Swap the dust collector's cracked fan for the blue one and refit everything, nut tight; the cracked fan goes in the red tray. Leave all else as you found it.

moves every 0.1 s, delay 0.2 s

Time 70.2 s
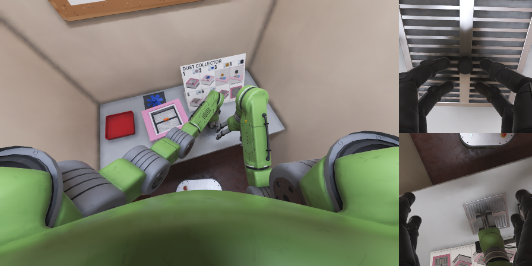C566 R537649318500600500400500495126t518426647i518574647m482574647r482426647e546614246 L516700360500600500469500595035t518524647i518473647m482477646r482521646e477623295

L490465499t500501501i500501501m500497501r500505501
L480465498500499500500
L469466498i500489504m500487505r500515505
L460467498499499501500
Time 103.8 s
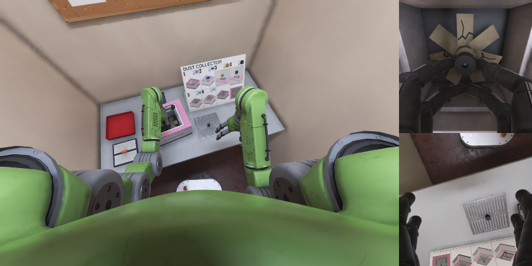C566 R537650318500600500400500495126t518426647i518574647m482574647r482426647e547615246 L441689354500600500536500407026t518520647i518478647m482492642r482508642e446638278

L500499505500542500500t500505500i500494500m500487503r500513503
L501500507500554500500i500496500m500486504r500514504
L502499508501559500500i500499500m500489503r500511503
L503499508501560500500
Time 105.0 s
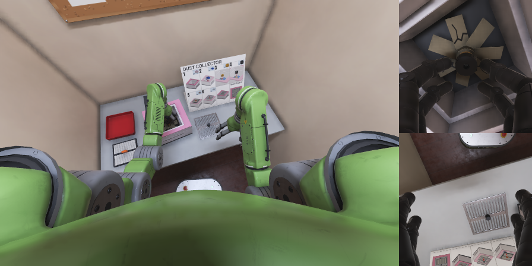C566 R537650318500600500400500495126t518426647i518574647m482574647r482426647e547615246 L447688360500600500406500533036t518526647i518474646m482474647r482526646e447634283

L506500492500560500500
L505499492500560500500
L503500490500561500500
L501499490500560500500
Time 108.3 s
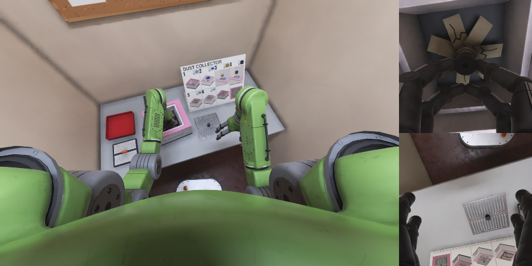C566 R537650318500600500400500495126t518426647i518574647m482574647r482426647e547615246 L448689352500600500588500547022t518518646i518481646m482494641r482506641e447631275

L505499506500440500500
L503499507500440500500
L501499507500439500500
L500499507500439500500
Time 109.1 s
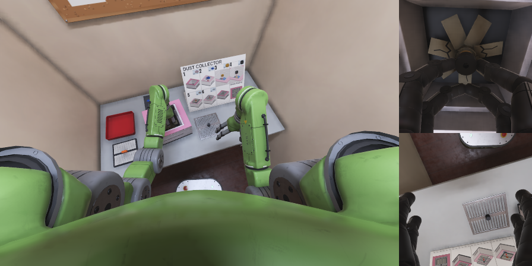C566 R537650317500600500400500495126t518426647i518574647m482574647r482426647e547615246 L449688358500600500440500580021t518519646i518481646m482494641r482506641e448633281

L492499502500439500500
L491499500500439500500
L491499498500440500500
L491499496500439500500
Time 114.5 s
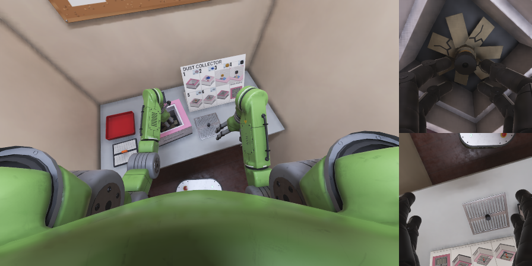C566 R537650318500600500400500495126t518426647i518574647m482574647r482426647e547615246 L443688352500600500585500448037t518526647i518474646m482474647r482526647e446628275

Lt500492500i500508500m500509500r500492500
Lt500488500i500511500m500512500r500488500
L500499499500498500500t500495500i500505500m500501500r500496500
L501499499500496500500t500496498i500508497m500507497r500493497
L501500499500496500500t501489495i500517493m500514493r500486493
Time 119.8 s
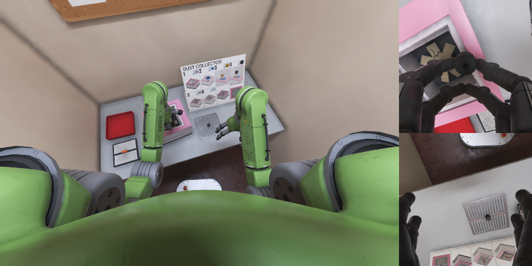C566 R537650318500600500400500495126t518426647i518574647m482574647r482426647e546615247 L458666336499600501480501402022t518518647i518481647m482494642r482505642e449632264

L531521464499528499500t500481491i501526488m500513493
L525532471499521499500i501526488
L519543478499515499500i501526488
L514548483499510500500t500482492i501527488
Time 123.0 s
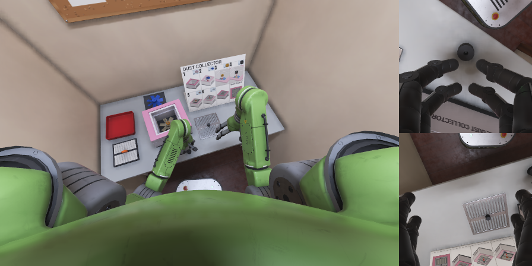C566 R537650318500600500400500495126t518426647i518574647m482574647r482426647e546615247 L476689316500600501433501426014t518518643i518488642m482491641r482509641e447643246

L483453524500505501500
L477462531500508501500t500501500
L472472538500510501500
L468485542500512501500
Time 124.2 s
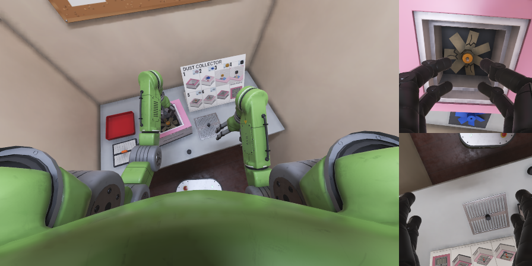C566 R537650318500600500400500495126t518426647i518574647m482574647r482426647e547615246 L446667357501600499410500457036t518526647i518474647m482474646r482526646e447626284

hold
L500499499501500500500
L501500499
hold
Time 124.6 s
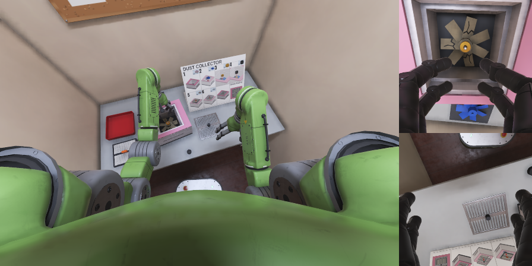C566 R537650318500600500400500495126t518426647i518574647m482574647r482426647e547615246 L443668360500600500409500459036t518526647i518474647m482474646r482526646e446626285

hold
L500511499
L500523499
L500533498
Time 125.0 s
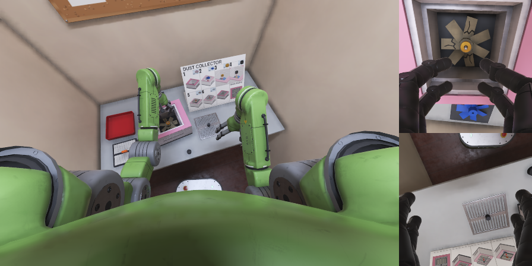C566 R537650318500600500400500495126t518426647i518574647m482574647r482426647e547615246 L443670360500600500409500459036t518526647i518474647m482474646r482526646e446627285

L500535499
L500535499
L500530499
L500523499
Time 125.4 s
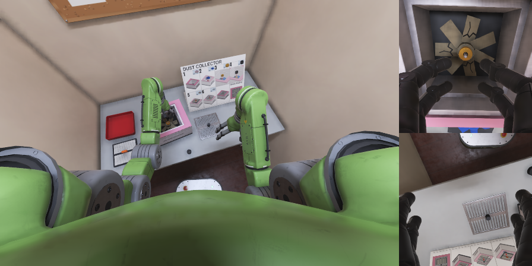C566 R537650318500600500400500495126t518426647i518574647m482574647r482426647e547615246 L444684360500600500409500459036t518526647i518474647m482474646r482526646e446632284

L500517498
L500509499
hold
hold
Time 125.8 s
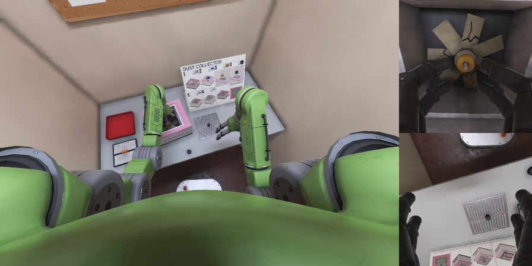C566 R537650318500600500400500495126t518426647i518574647m482574647r482426647e547615246 L444692360500600500409500459036t518526647i518474647m482474646r482526646e446634283

hold
Lt500494500i500505500m500505500r500495500
L500499499t500489500i500511500m500511500r500489500
Lt500489500i500512500m500512500r500489500
Lt500497499i500505499m500505499r500496499
Lt500494497i500510496m500508497r500492497
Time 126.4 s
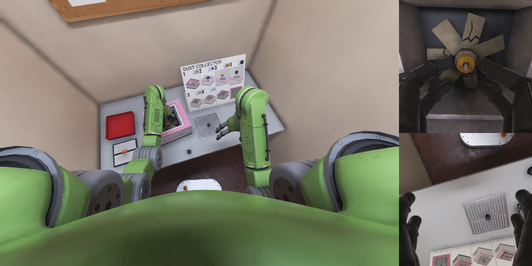C566 R537650318500600500400500495126t518426647i518574647m482574647r482426647e547615246 L444692360500600500409500459022t518518647i518480647m482480647r482520647e446634283

Lt500489495i500517493m500513494r500486494
Lt500486494i500519492m500515493r500484493
Lt500485495i500520492m500512495r500488495
hold
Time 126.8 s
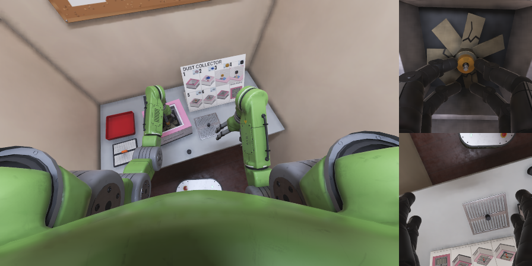C566 R537650318500600500400500495126t518426647i518574647m482574647r482426647e547615246 L444692360500600500409500459019t518517646i518483646m482492643r482508643e446634283

hold
hold
L500492499
L500485499
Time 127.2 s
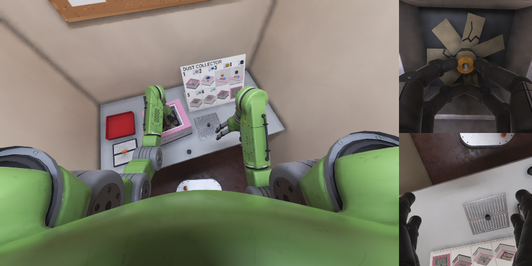C566 R537650318500600500400500495126t518426647i518574647m482574647r482426647e547615246 L444692360500600500409500459018t518517647i518483646m482494642r482506642e446634283

L500477499
L500471499
L500464499
L499461499499503500500
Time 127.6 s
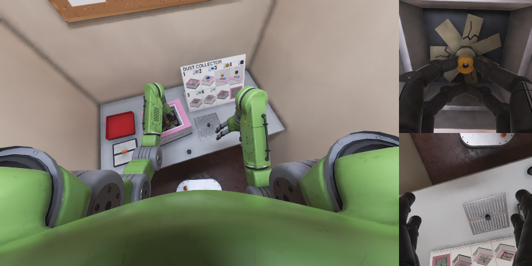C566 R537650318500600500400500495126t518426647i518574647m482574647r482426647e547615246 L443685360500600501409500459018t518517647i518483646m482494642r482506642e446632283

L494465499499511500500
L487471500499521500500
L481481499499533500500
L478489499500541500500
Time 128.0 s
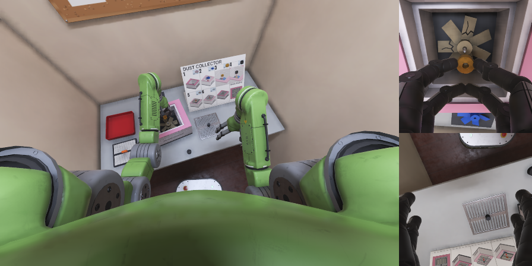C566 R537650318500600500400500495126t518426647i518574647m482574647r482426647e546615246 L442670360500600501405500468018t518517647i518483646m482494642r482506642e445627285

L478495499500544500500
L478496499500545500500
L478497498500545501500
L478498498500545501500
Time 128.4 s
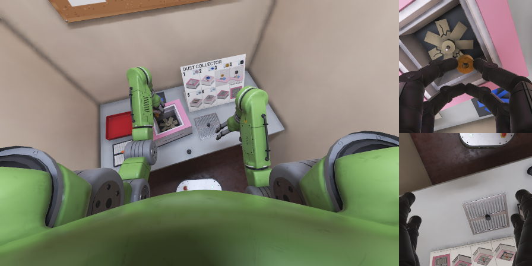C566 R537650318500600500400500495126t518426647i518574647m482574647r482426647e547615246 L433666360500600500403500525018t518517647i518483646m482494642r482506642e442623286

L478501499500545501500
L478506499500543500500
L483514499500532500500
L489520499500519500500
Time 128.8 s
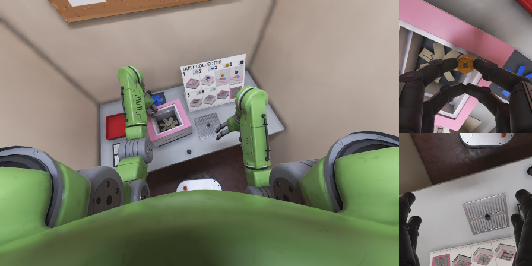C566 R537650318500600500400500495126t518426647i518574647m482574647r482426647e547615246 L424667360500600500437500578018t518517647i518483646m482494642r482506642e439620286

L495520499501508501500
L498514499
L501507498501500500500
L501502498500500500500
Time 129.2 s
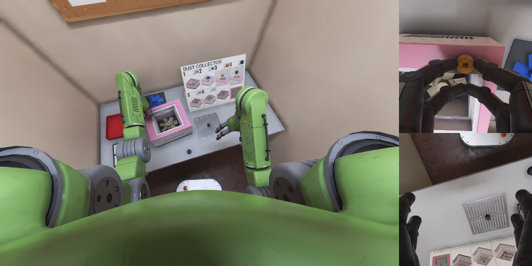C566 R537650318500600500400500495126t518426647i518574647m482574647r482426647e547615246 L420674359500600500459500591018t518517647i518483646m482494642r482506642e438622285

hold
hold
Lt500489496i500515495m500505498r500495498
Lt500496499i500505499m500502500r500498500
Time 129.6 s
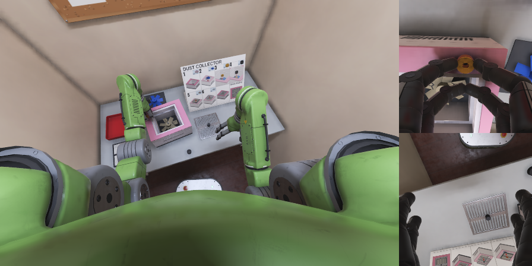C566 R537650318500600500400500495126t518426647i518574647m482574647r482426647e547615247 L420675359499600500459500591018t518516646i518483646m482494642r482506642e438623285

Lt500501500i500499500m500499500r500501500
Lt500501500i500499500m500499500r500501500
Lt500502500i500498500m500498500r500502500
Lt500503500i500498500m500498500r500502500
Lt500506500i500494500m500492501r500508501
Lt500508500i500492500m500488502r500512502
Lt500508500i500491500m500487503r500512503
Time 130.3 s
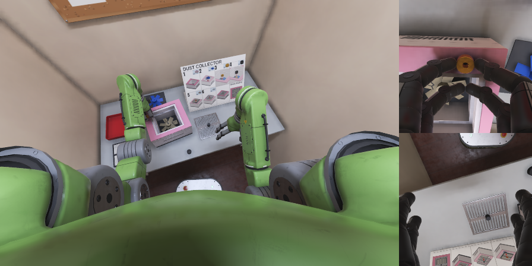C566 R537650318500600500400500495126t518426647i518574647m482574647r482426647e547615247 L420675359499600500459500591023t518519646i518480646m482491643r482509643e438622285

Lt500507501i500493501r500509503
L500499499t500504500i500494501m500494502r500506502
L500492499t500501500i500498501m500496501r500504501
L501482499t500497499i500504499m500503499r500497499
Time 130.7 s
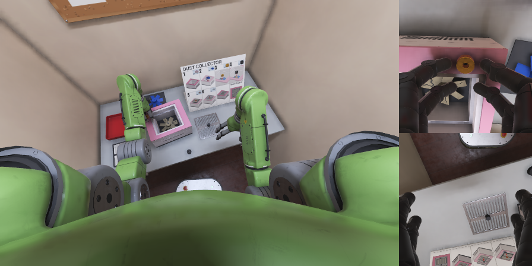C566 R537650318500600500400500495126t518426647i518574647m482574647r482426647e547615247 L420675359499600500459500591038t518527646i518473646m482478646r482522646e438622285

L503473499500496500500t500490498i500514497m500511497r500488497
L507471498500490500500t500486496i500520494m500519494r500481494
L515478497500477500500t500501501i500499501m500497501r500503501
L522488496500464500500t500505502m500489503r500511503
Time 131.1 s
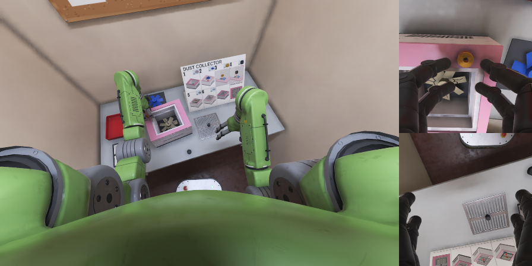C566 R537650318500600500400500495126t518426647i518574647m482574647r482426647e547615246 L420668359500600500455500589027t518522645i518479645m482483644r482517645e438619285

L525497496500457500500
L525502496500455499500i500496501
L524505496500455499500
L523505496500455499500
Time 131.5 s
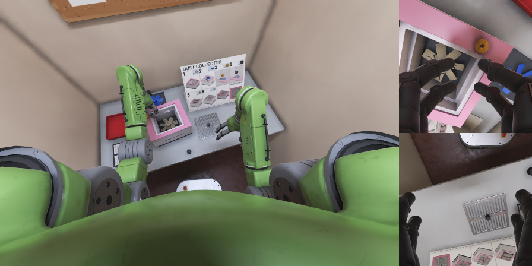C566 R537650318500600500400500495126t518426647i518574647m482574647r482426647e547615247 L429663358499600500417499556032t518524646i518476646m482477646r482523646e442622284

L523505496500455500500
L524506495500456500500
L523507496500461499500
L519507496500469499500
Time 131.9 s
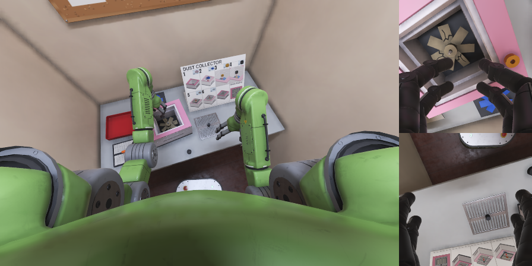C566 R537650318500600500400500495126t518426647i518574647m482574647r482426647e547615246 L439666357499600501400499495032t518524646i518476646m482475646r482524647e445627283

L512504497500482499500
hold
L500499499500499500500
hold
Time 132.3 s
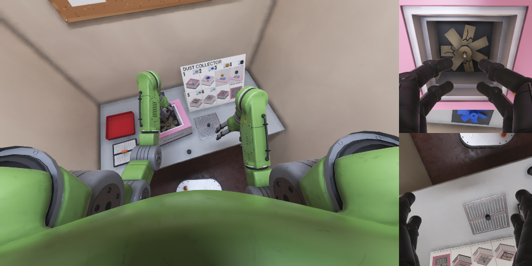C566 R537650318500600500400500495126t518426647i518574647m482574647r482426647e546615246 L445668356500600500409500459032t518524646i518476646m482475646r482524647e447629282

hold
L500509499t500503500i500497500m500498500r500503500
L500519499
L500528499m500498500
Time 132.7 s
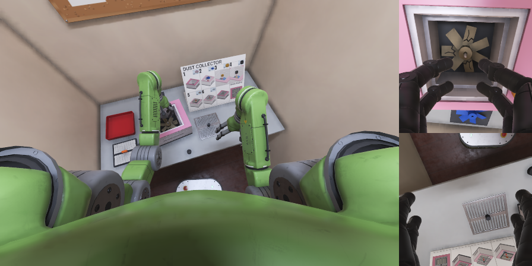C566 R537650318500600500400500495126t518426647i518574647m482574647r482426647e547615246 L445669356500600500409500459033t518525646i518475646m482475646r482525647e447630282

L500531500500500500500
L500534499
L500533499
L500529498
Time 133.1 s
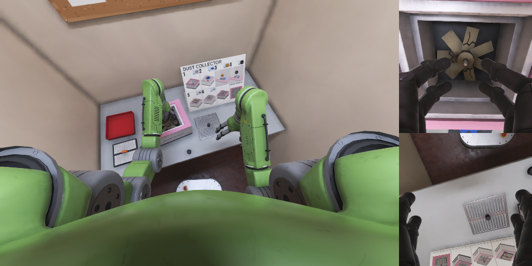C566 R537650318500600500400500495126t518426647i518574647m482574647r482426647e547615246 L445682356500600499409499459038t518527646i518473646m482473647r482527647e447635281

L500523499
L500518499
L499513499
L500507499
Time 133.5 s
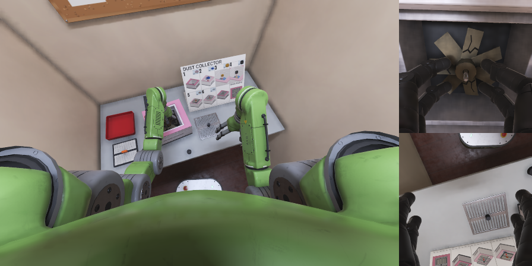C566 R537650318500600500400500495126t518426647i518574647m482574647r482426647e547615246 L445693356500600499409500459038t518527646i518473646m482473647r482527647e447637279

hold
L500499499
hold
Lt500498500i500501500m500502500r500498500
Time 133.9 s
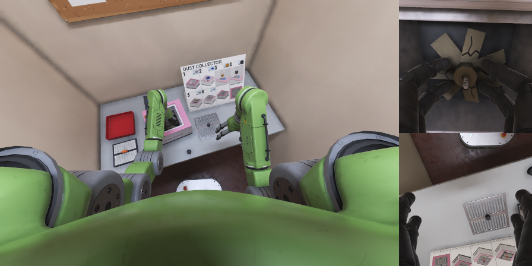C566 R537650318500600500400500495126t518426647i518574647m482574647r482426647e547615246 L445695356500600500409500459038t518527646i518473646m482473647r482527647e447637279

Lt500493500i500507500m500508500r500492500
Lt500488500i500511500m500512500r500488500
Lt500488500i500511500m500512500r500488500
Lt500493500i500511500m500507500r500493500
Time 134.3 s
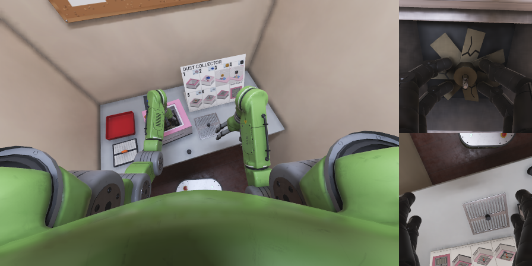C566 R537650318500600500400500495126t518426647i518574647m482574647r482426647e547615246 L445695356500600500409500459026t518520646i518478646m482479647r482521647e447637279

Lt500495498i500508498m500508497r500491497
Lt500488495i500517493m500518492r500481492
Lt500482491i500524487m500527486r500473486
Lt500488494i500517491m500519491r500481491
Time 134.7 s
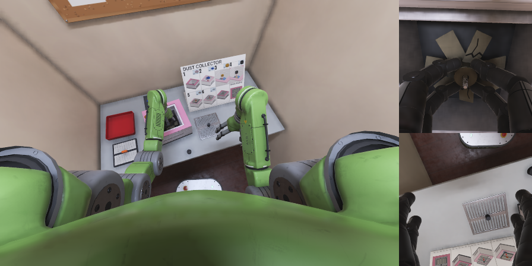C566 R537650318500600500400500495126t518426647i518574647m482574647r482426647e547615246 L445695356500600500409500459008t518512645i518488645m482488645r482512646e447637279

Lt499489495i500516493m500516493r500484493
Lt499490496
hold
hold
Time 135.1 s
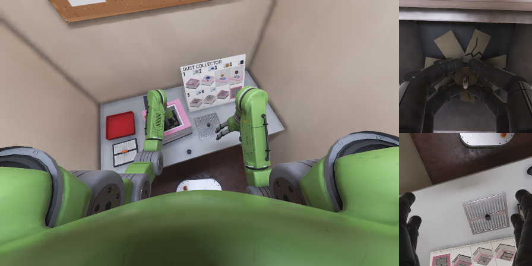C566 R537650318500600500400500495126t518426647i518574647m482574647r482426647e547615246 L445695356500600500409500459004t519510645i518489645m482490645r482510645e447637279

L500492499
L500483499
L500474499
L500469499t499488495i500518492m500517493r500482492
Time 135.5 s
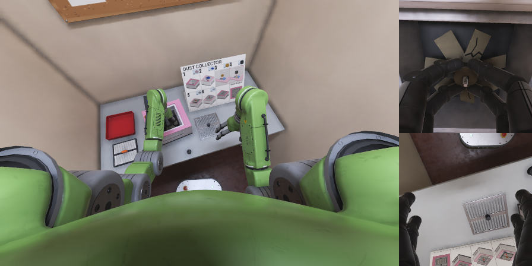C566 R537650318500600500400500495126t518426647i518574647m482574647r482426647e547615246 L445691356500600500409500459005t519510645i518489645m482490645r482510645e447637279

L500461499t499487494i500520490m500520491r500479490
L500455499t499485492i500523488m500522489r500477488
L498455498t499484492i500524487m500524487r500476487
L495459497m500524486r500475486
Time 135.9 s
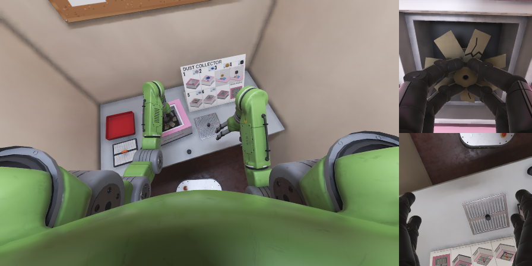C566 R537650318500600500400500495126t518426647i518574647m482574647r482426647e547615246 L445676356500600501409500459004t519509645i518489645m482491645r482510645e447633281

L487468493499499500500
L478476488
L468483483499498500500
L460486479500497500500
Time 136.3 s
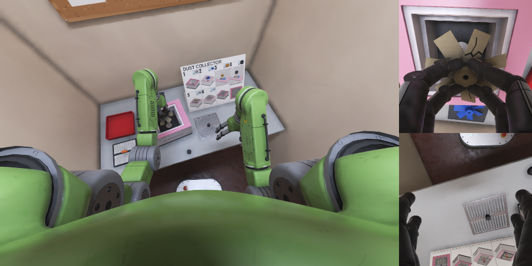C566 R537650318500600500400500495126t518426647i518574647m482574647r482426647e546615246 L440663353500600500409500458003t520509645i518490645m482491645r482509645e445627281

L455487476500496500500
L452487474499496500500t498487493i500523488m500523487r500476487
L450487474499496501500i500522488m500522488r500477487
L450487474499495501500t498489494i500521489m500521489r500478488
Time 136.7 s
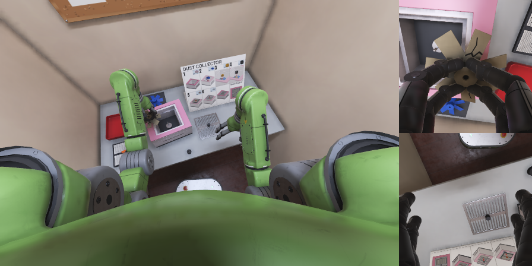C566 R537650318500600500400500495126t518426647i518574647m482574647r482426647e547615247 L423657344501600501411501454001t520507644i518490645m482491645r482510645e440623274

L451487474499495501500
L452487475499496501500i500520490m500520489r500479489
L455487477500497501500
L460488479500497500500
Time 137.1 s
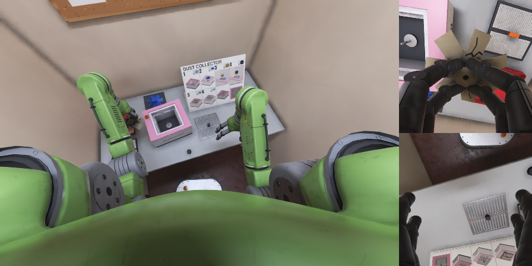C566 R537650318500600500400500495126t518426647i518574647m482574647r482426647e547615247 L402652334500600500414500448001t520507644i518490645m482491645r482510645e435617270

L467491482t498490495m500519490
L474493485499498501500t498492496i500516493m500516492r500483492
L485495491t498494497i500514494m500514494r500485493
Li500512495m500512494r500487494
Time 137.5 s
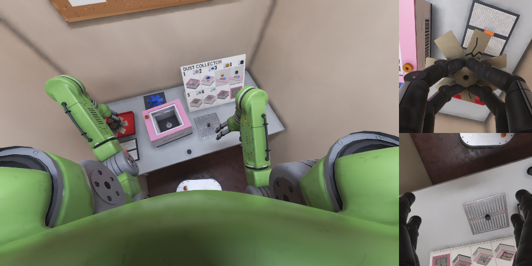C566 R537650318500600500400500495126t518426647i518574647m482574647r482426647e547615247 L388648327501600500416501445002t520507644i518490645m482491645r482510645e431613269

Lt498494497m500513494
Lt498493497i500513494r500485493
hold
Lt498492496i500514493m500515493r500484492
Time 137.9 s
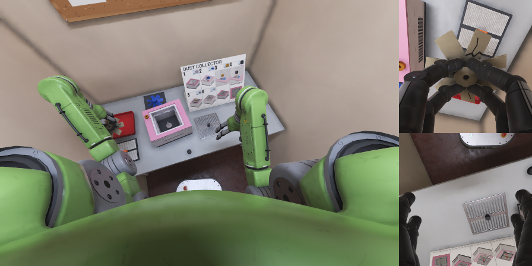C566 R537650318500600500400500495126t518426647i518574647m482574647r482426647e547615247 L387648326500600500417500445003t520508645i518490645m482491645r482510645e430613269

B500501496
Li500514494m500514493r500484493 B502503486
B505506471
B509508457
B512511444
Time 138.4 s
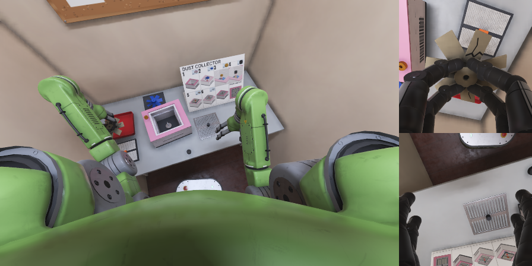C566 R537650318500600500400500495126t518426647i518574647m482574647r482426647e546615247 L387648326500600500417500445002t520508645i518490645m482491645r482510645e430613271

B514513434
B514514427
B515514424
B515515424
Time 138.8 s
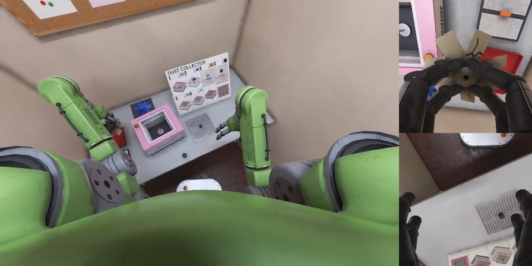C566 R537650318500600500400500495126t518426647i518574647m482574647r482426647e546615246 L387648326500600500417500445002t520508645i518490645m482491645r482510645e431613271

B514514429
B512512437
B510510447
B508508460
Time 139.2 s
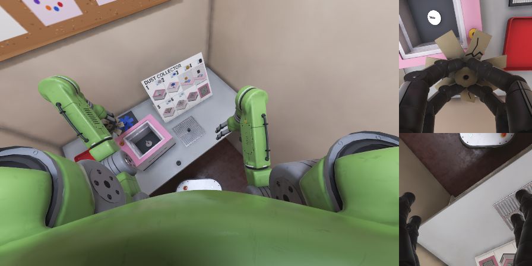C566 R537650318500600500400500495126t518426647i518574647m482574647r482426647e547615246 L387648326500600500417500445002t520508645i518490645m482491645r482510645e431613271

B505505476
L501498498501500500500
hold
hold
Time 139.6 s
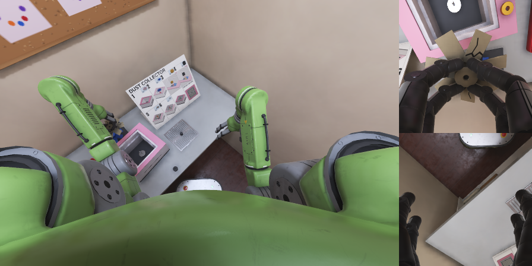C566 R537650317500600500400500495126t518426647i518574647m482574647r482426647e547615246 L387648325500600499417500445002t520508645i518490645m482491645r482510645e431613268

hold
hold
hold
L494504492
